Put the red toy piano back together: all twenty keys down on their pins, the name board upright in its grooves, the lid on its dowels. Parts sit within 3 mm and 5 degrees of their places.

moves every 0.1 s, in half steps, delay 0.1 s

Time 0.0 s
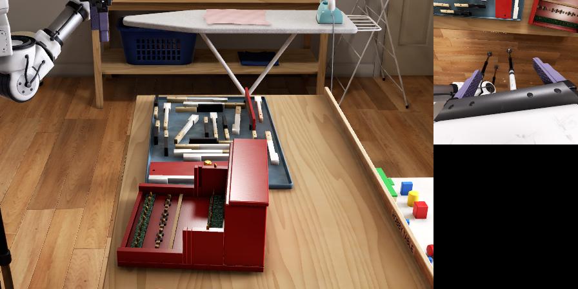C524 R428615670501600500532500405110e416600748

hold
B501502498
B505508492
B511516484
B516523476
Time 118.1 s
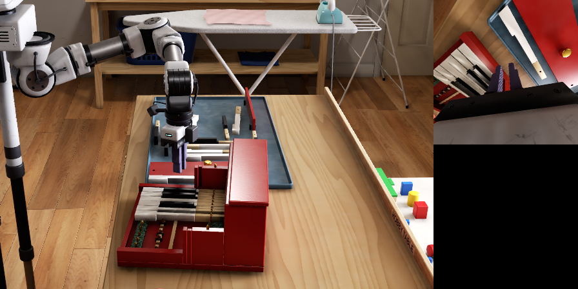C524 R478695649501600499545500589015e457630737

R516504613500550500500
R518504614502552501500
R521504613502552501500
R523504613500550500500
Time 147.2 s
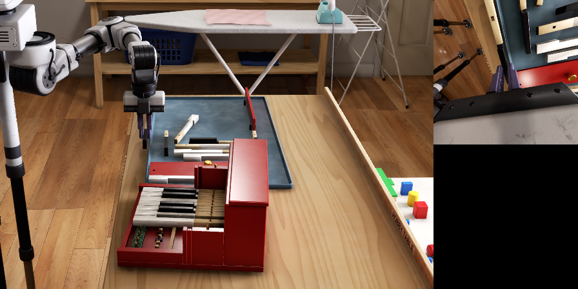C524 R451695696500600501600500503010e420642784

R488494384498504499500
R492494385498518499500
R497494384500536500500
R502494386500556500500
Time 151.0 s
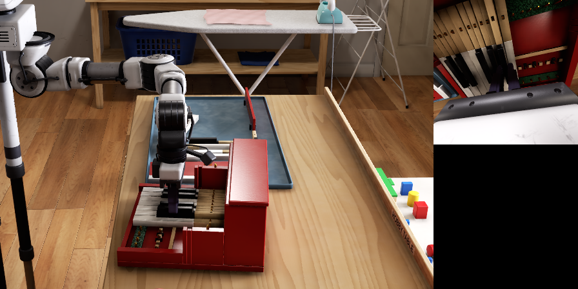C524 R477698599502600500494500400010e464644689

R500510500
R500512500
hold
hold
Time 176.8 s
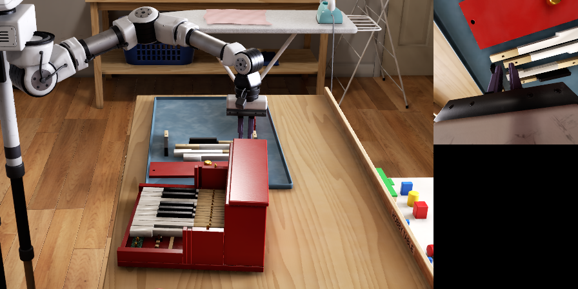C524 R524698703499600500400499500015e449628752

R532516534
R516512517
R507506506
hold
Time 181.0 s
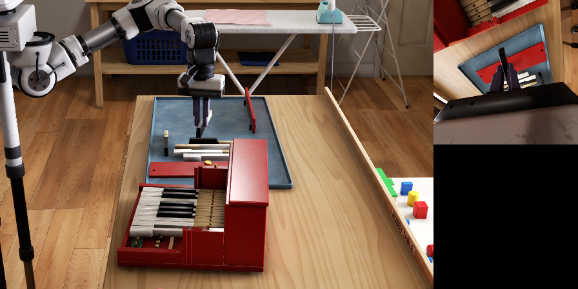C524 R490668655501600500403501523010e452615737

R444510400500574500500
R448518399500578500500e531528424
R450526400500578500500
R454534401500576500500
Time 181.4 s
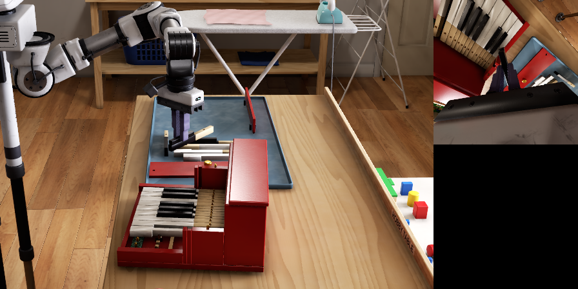C524 R478670634501600501428501570010e458618722

R456542401500574500500
R461546401499570502500
R463550399498564501500
R471550402498556499500
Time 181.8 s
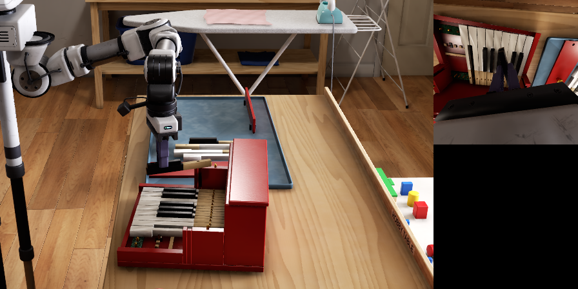C524 R469678613501600501475499597010e462625703

R488552407499540498500
R509550415500522500500e488524415
R536542436500508500500
R552530457498502499500
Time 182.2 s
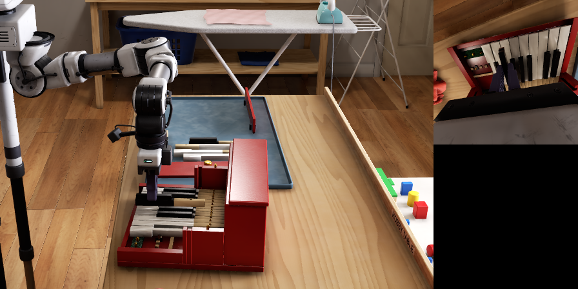C524 R466689593500600501505499600010e461632684

R550518479
R537510494
R519504499
hold
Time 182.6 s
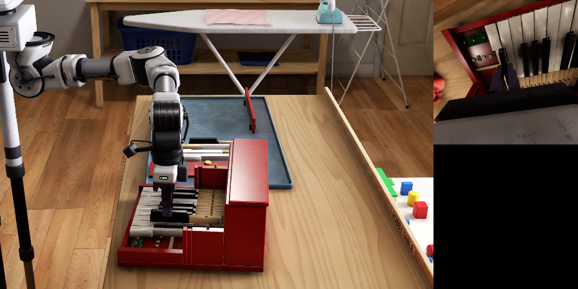C524 R475694587501600500506500600010e459635677

hold
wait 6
R502502501
R502506501
R502510499
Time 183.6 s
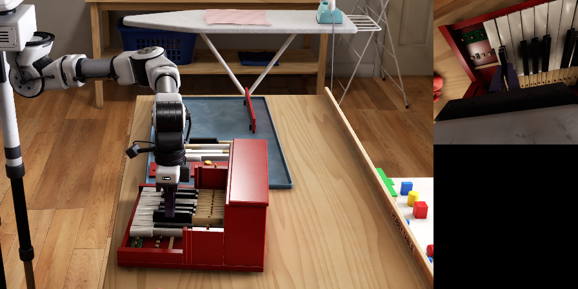C524 R476694587501600500506500600010e459636677

R502512499
R500512500
R500512500
R500512500
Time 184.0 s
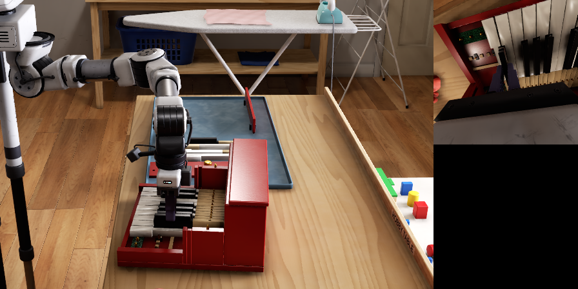C524 R476696587501600500506500600010e459637677

R500512500
R500512500
R502510501
R500510500
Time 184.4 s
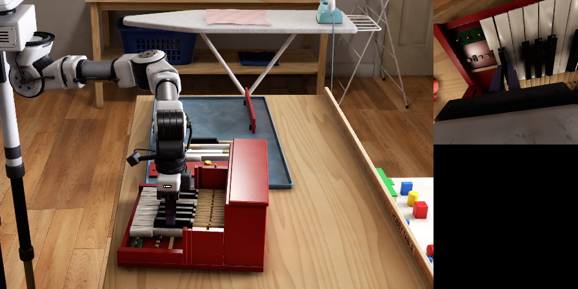C524 R476699587501600500506500600010e460638677

R500510500
R500508500
hold
hold
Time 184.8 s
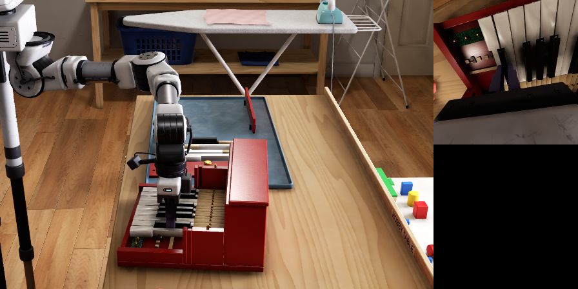C524 R476701587501600500506500600010e460639677

R500500500500500500510
R500500500500500500504
hold
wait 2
R500492500
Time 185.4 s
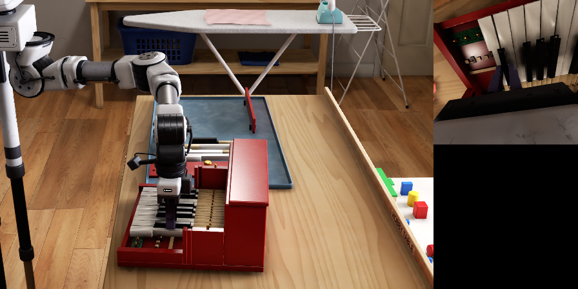C524 R476701587501600500506500600014e460639677

R500480500
R499470510
R497466524500500500506
R495472551
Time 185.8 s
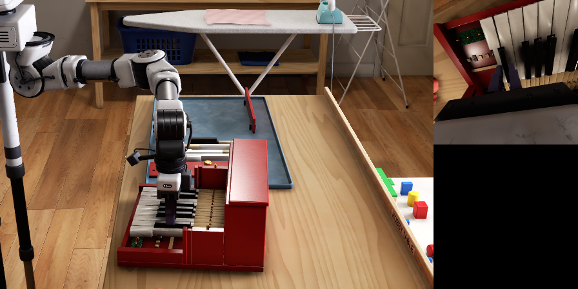C524 R476697588501600500506500600014e460637677

R494484577
R494496598500498500500
R493502607
R492506610500496500500
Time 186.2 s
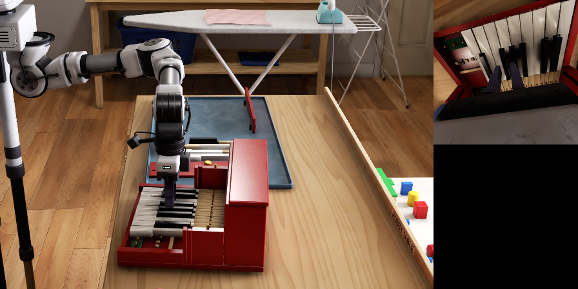C524 R475694603501600500506500600020e463633693

R492506610
R494506611501496502500
R496506612501496502500
R501506611e481506607
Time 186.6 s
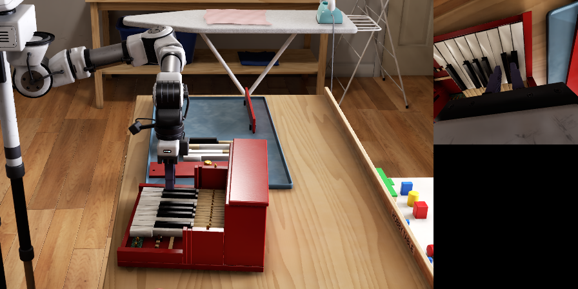C524 R473695626501600499503501600020e463631716

R505506610502496501500
R511506610502496501500
R514506608502496501500
R516506609499496502500
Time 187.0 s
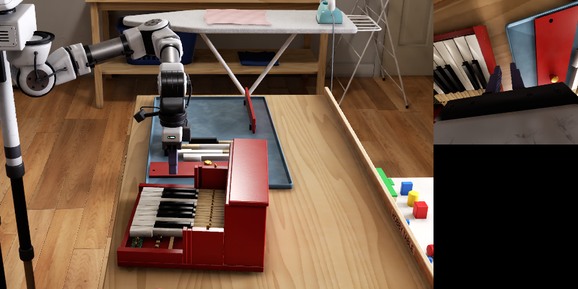C524 R474696649501600500500500600020e457632738

R520506608499496502500
R525506607
R527506606502498501500
R531506607502496501500
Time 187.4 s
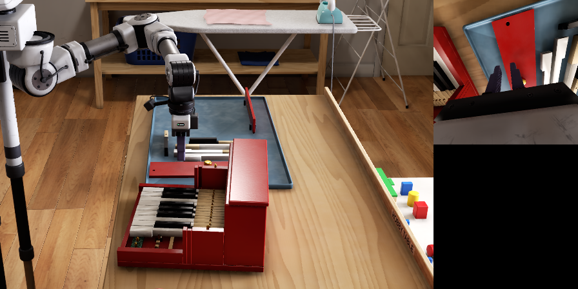C524 R479697672500600499498501600020e447633757

R533504606
R533506606
R534508604
R530510595e456518543
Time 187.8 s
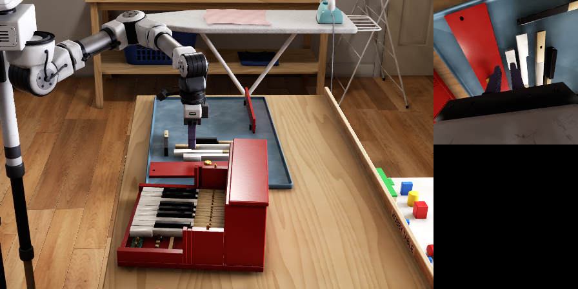C524 R486698694500600500496500600020e436634770

R526512581
R518514560500500500500
R510514536
R506512516
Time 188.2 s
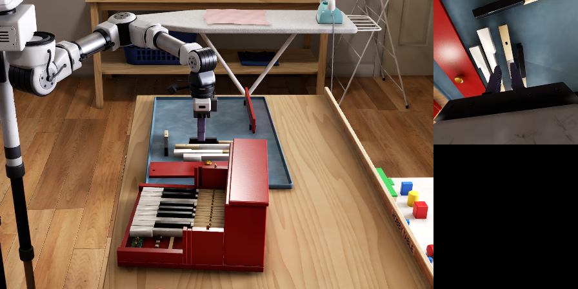C524 R491701711500600500496500600020e429637777

R503506505
hold
hold
hold
R511500499500500500480
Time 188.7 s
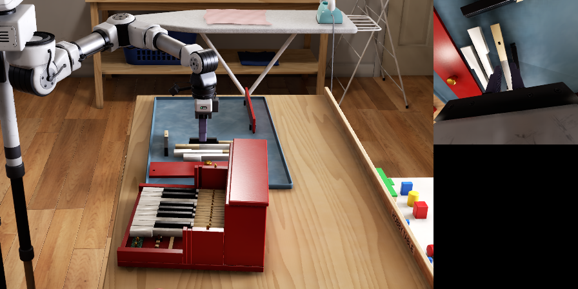C524 R492702713500600500496500600020e428638778

R525500501
R541500502
R554500501
R562500502
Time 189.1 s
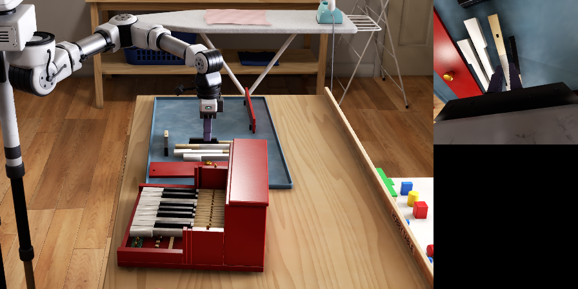C524 R497702714500600500496500600008e431638776

R564500502
R564500502
R564500502
R564502502
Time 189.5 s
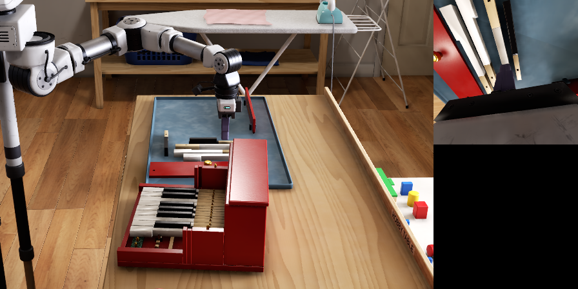C524 R510702714499600500496500600000e439640769

R562502502
R558504501
R552510501
R533520501
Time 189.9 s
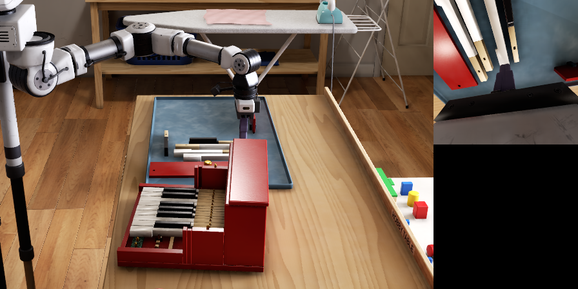C524 R523703714499600500496500600000e446641761

R516528501
R506526502
R502518501
R496510499
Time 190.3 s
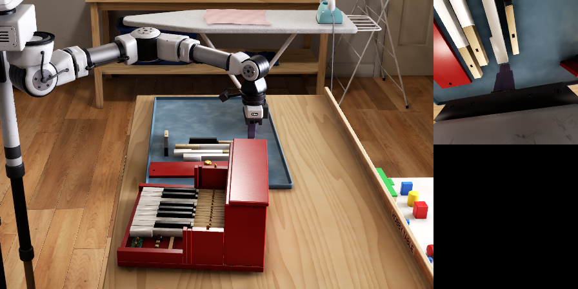C524 R528707714500600500496500600000e449644758

R490504497
R489500495
R490498491
R491498489
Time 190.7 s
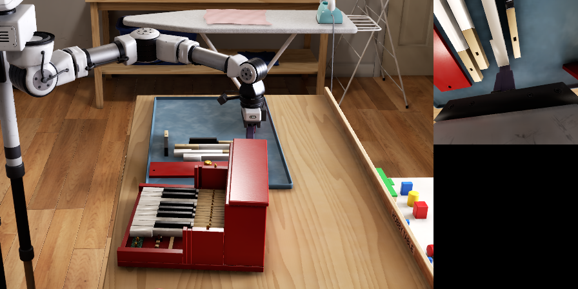C524 R526709714500600500497500600000e448644759

R491500489
R493500489
R497500491
R502492494
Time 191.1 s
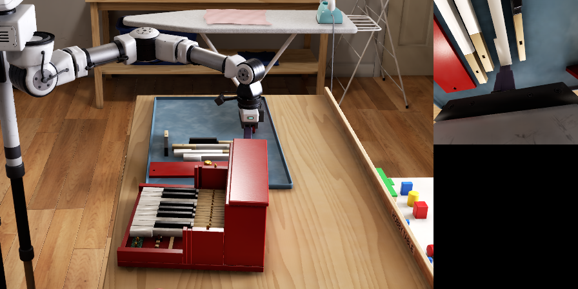C524 R525709712500600500496500600000e448644759

R505484497500502500520
R498474499
R485470500500504500500
R466476502500506500500
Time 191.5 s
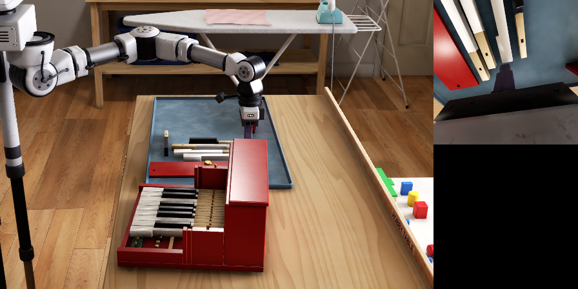C524 R525706711500600500497500600000e448643759

R446488505500506500500
R434496503500506500500
R432498503500508500500
R435498502500508500500
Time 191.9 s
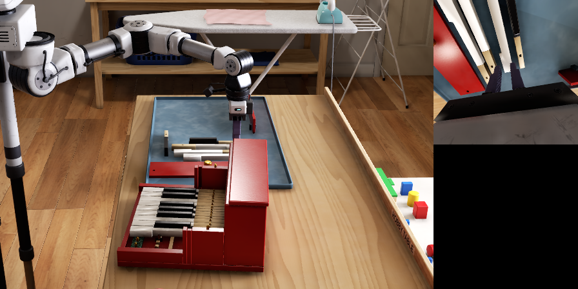C524 R515702711500600500501500600020e442640766

R439500503499506502500
R451500502
R468502501499502502500e485506514
R485502500
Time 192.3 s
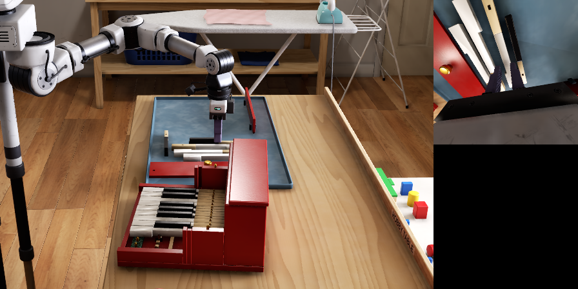C524 R502702712500600500506500600020e435638773

hold
R500498500
hold
hold
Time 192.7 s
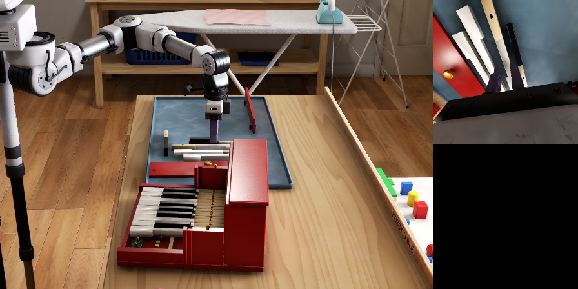C524 R500702712500600500506500600020e434639774

hold
R499508504500496500500
R500518506500492500500
R501526504500490500500
R501528502501492498500
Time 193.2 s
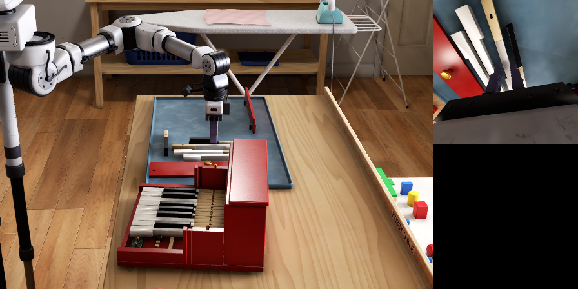C524 R500704713500600500504500600020e434640774

R500522500
R500514500500498500500
hold
hold
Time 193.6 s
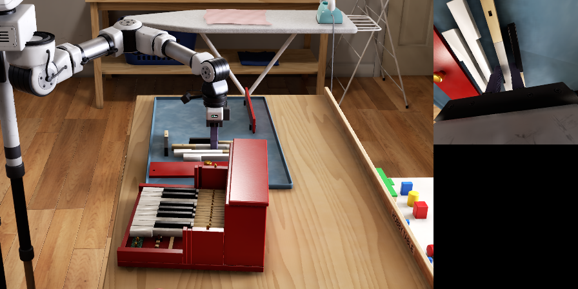C524 R500708713500600500500500600020e434642774

hold
R500500500500500500489
hold
hold
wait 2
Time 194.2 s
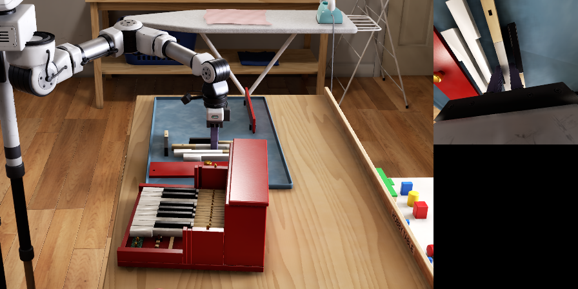C524 R500709713500600500499500600016e434642774

hold
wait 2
R500486500
R498470499
R492450491
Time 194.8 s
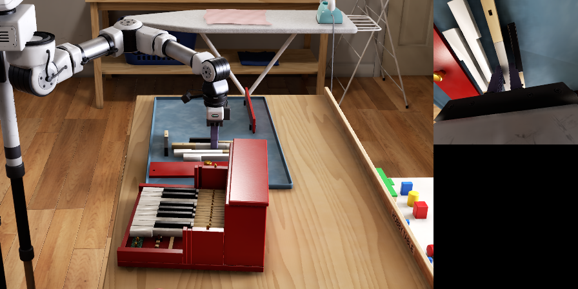C524 R500707713500600500499500600016e434641774

R483438478500502500500
R467446455500510500500
R451462433500522500500
R439474417500542500500
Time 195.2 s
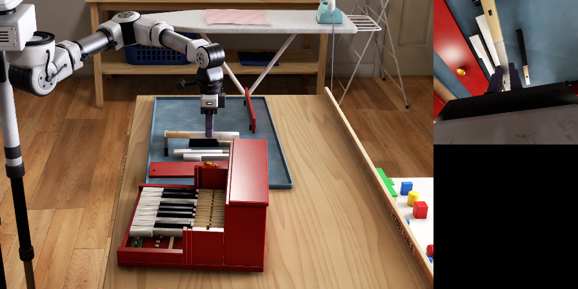C524 R495696706501600500504500600016e433635773

R434476412500560500500
R434478412499572502500
R437478417499576502500
R442480420500578500500
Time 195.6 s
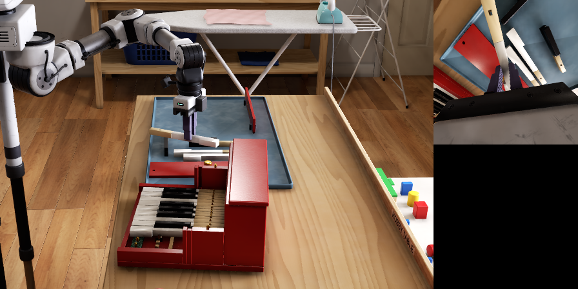C524 R482691688501600500547499588016e437632769

R447482426500578500500e534504464
R450484429499578502500e537510459
R452484429499578502500
R456486429500578500500
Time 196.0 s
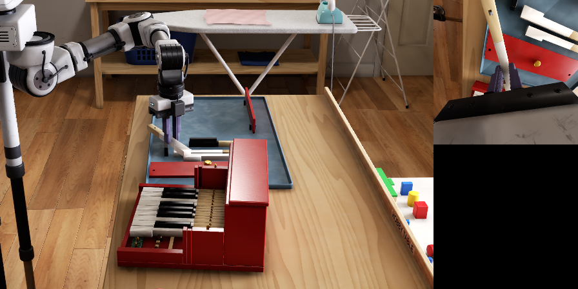C524 R470687673501600500587499548016e444633761

R461488428500578500500
R463492428500578500500
R465492427500578500500
R470494424500578500500
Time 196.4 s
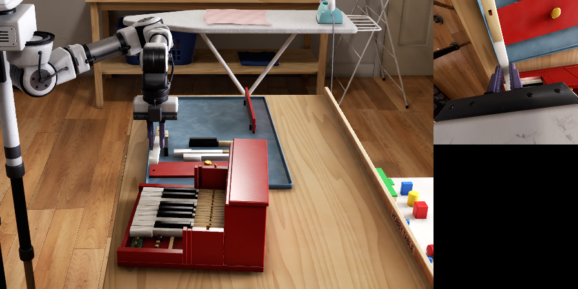C524 R462685658501600501600499493016e452633749

R473496423500578500500
R476498420500578500500
R479498417500578500500
R482502413499578502500
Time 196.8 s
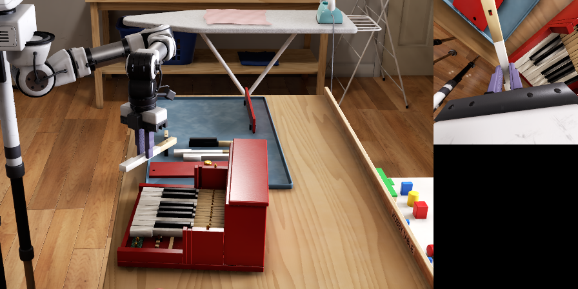C524 R456684641501600501580499440016e460635733

R486506408499578502500
R492510402498578499500
R498512395498578499500
R501516390500574500500
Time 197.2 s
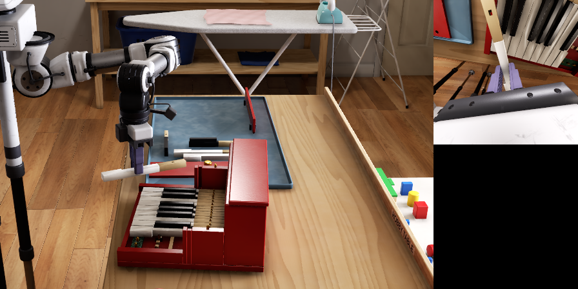C524 R453686621501600500535500406016e464637713

R507520385500564500500
R515522386498542499500
R525522388498522499500
R539524395
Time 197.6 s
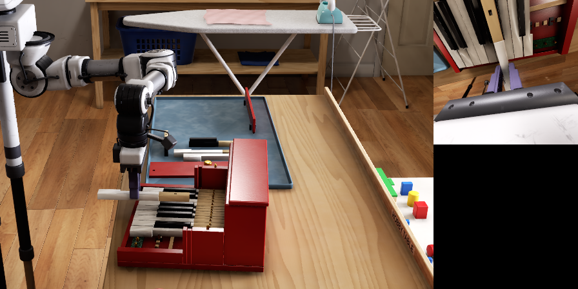C524 R455690597500600500496500400016e464640690

R555526406
R567524430
R571520456
R558514480
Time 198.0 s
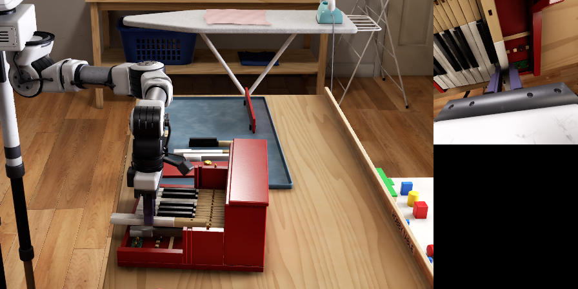C524 R466695580500600501494501400016e458643671

R540508493
R521502500
R508500500
hold
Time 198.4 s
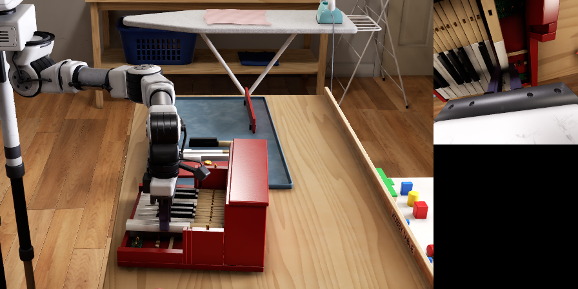C524 R473696578501600500494500400016e456644667

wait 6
R502502501
R502508499
R502512499
R501512498
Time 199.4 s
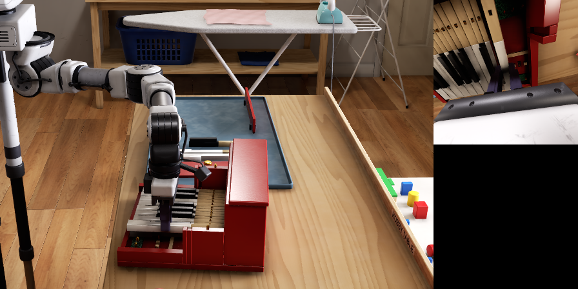C524 R474697578501600500494500400016e456644667

R500510500
R500510500
R500512500
R500512500
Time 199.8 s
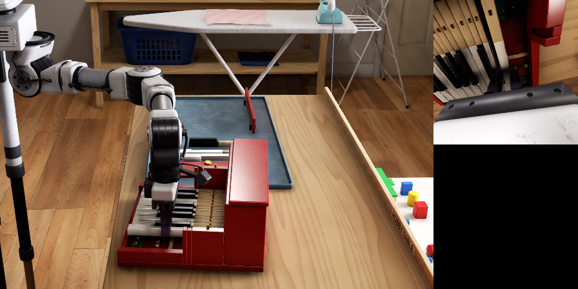C524 R474699578501600500494500400016e456645667

R500512500
R500512500
R500512500
R500512500
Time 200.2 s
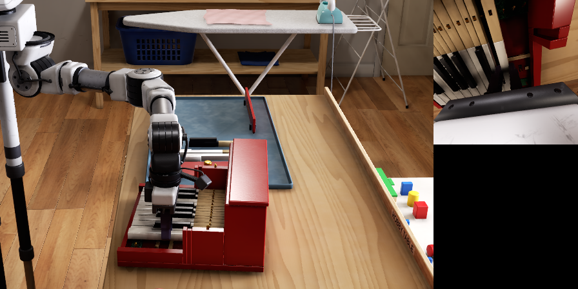C524 R474702578501600500494500400016e457647667

R500508500
hold
hold
R500502500501500498510
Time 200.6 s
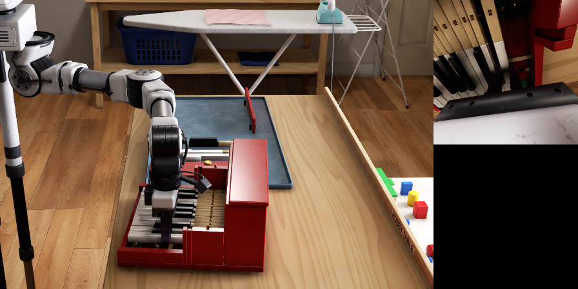C524 R474703578501600500494500400016e457647667

R500502500501500498508
hold
hold
hold
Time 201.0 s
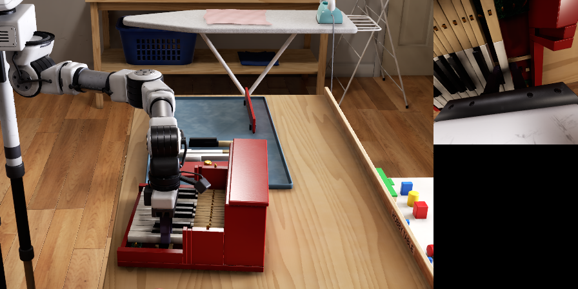C524 R474703577502600500494500400025e457647667

hold
R500496500
R500486500
R501472504
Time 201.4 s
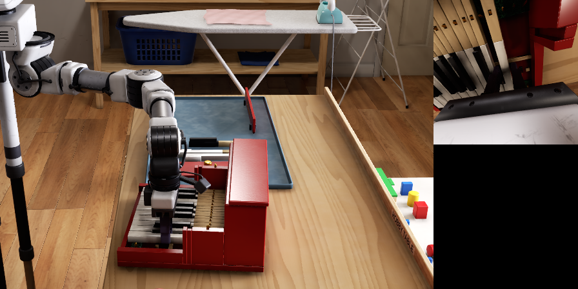C524 R474703578502600500494500400024e457647667

R503462520
R505460541499500502491
R509464569e527490571
R512472593
